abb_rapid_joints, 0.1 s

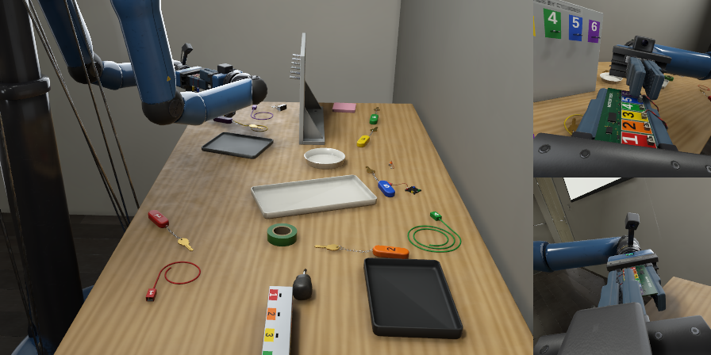R joints -5 3 87 91 -83 -90, 459 37 175, 4 100 2, 100 -4 0, 8. L joints 7 9 75 89 -97 83, 479 41 142, 0 -100 0, -100 0 0, 37. Torso joints 705. Base. Camera -595 -1314 617, 63 65 -42, 72 -70 -1
T_ROB_R: MoveAbsJ [-4.6,2.5,87.5,90.9,-82.9,-90.1], vmax, fine, tool0;
T_ROB_R: g_MoveTo 8.0;
T_ROB_L: MoveAbsJ [6.9,8.6,74.8,88.9,-96.9,83.4], vmax, fine, tool0;
T_ROB_L: g_MoveTo 36.6;
Set_torso [705.1];
Set_base [0.0,0.0,0.0];

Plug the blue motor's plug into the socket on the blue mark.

T_ROB_R: MoveAbsJ [-4.7,2.4,88.7,90.5,-82.8,-88.9], vmax, fine, tool0;
T_ROB_R: g_MoveTo 8.9;
T_ROB_L: MoveAbsJ [6.8,8.6,74.9,89.1,-96.8,83.6], vmax, fine, tool0;
T_ROB_L: g_MoveTo 25.8;
Set_base [-0.1,-0.1,0.0];
